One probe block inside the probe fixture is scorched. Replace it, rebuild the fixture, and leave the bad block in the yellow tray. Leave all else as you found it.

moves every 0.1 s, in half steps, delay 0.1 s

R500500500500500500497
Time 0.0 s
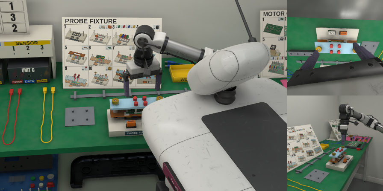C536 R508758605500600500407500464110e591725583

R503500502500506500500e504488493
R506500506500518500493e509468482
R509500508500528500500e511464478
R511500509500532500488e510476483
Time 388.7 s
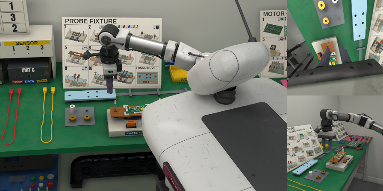C536 R480766620499600500489500599032e562721591

R588500490
R586500489
R587500488
R589500489
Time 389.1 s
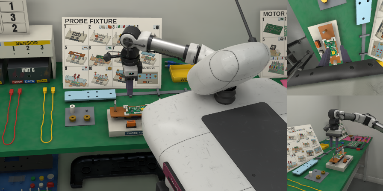C536 R498766618499600500489500599032e580720586

R589500489
R586500489
R581502491
R562514494
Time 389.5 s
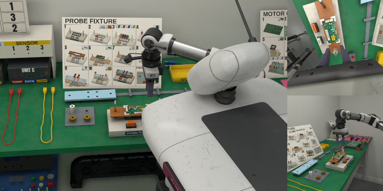C536 R517766616499600500489500599032e596722578

R543528495
R520534498
R505530499
R500522500
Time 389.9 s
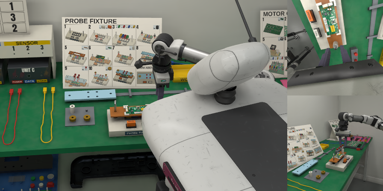C536 R525772615500600499489501599032e604725574

R500516500
R502510501
hold
hold
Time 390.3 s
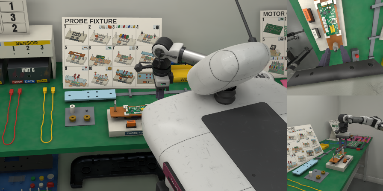C536 R525775615500600499489501599032e605727574

hold
R500504500
R501508498
R501514498
R502520501
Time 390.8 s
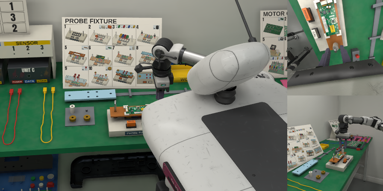C536 R525776615500600499489501599032e605727574

R500522500
R500520500
R501516498
R501512498
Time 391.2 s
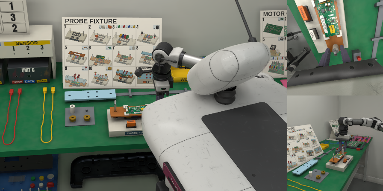C536 R525780615500600499489501599032e606729574

R500508500
hold
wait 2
R500498500500500500495
hold
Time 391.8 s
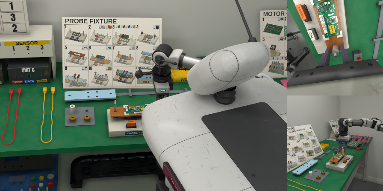C536 R525781615500600499489501599032e606730574

R500500500
hold
R500500500500500500495
hold
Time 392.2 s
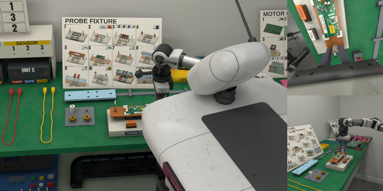C536 R525781615500600499489501599027e606730574

R500500500500500500495
hold
R499500497500500500495
hold
R499500497500500500495
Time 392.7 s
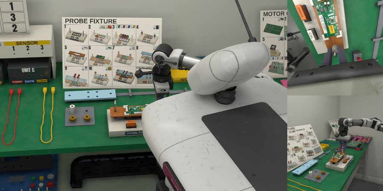C536 R525781615500600500489500599019e606730574

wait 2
R499494497
R499486497
R498478499
R498474499
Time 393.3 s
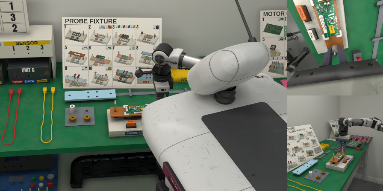C536 R525780615500600500489500599019e606729574

R500472500
R500472500
R500470500
R500470500
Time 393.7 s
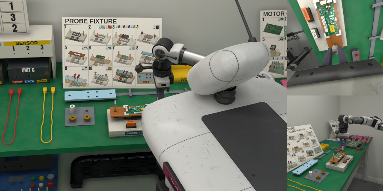C536 R525775615499600500489500599019e605727574

R500474500
R498474499
R497468501
R493464500
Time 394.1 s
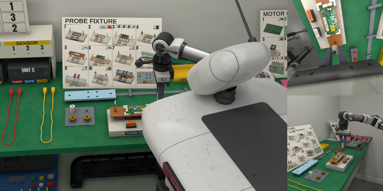C536 R525769615499600499489500599019e604724573

R475468503
R452474510
R429486513
R413496512
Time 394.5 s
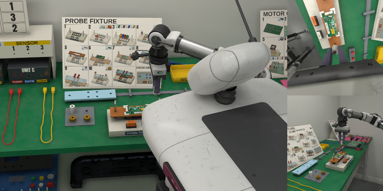C536 R520762616500600499489500599019e599720576

R407502514500500500500
R409504515
R409504515
R407504514
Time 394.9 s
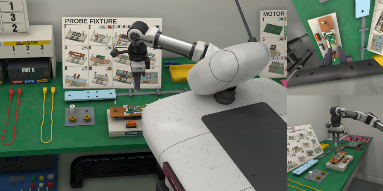C536 R501762619500600499489501599019e582718584

R409504515
R412502514
R413502515
R412504514
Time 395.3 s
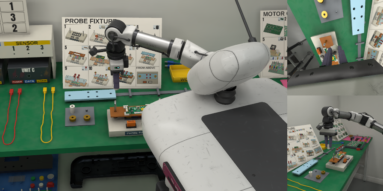C536 R481762622500600499489501599019e564719590

R411514516
R413526515
R425544511
R441562509
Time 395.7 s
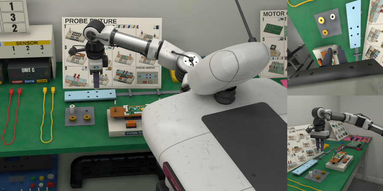C536 R462765625500600499489501599019e544721592

R464574506
R482576503
R496566500
R498552499
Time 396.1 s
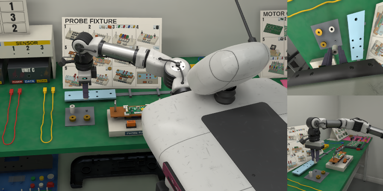C536 R453780626500600499489501599019e537729593

R501538498
R503528499
R503518499
R500514500
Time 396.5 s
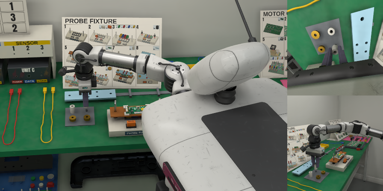C536 R453789626500600499489501599019e538733594

R500508500
hold
hold
hold
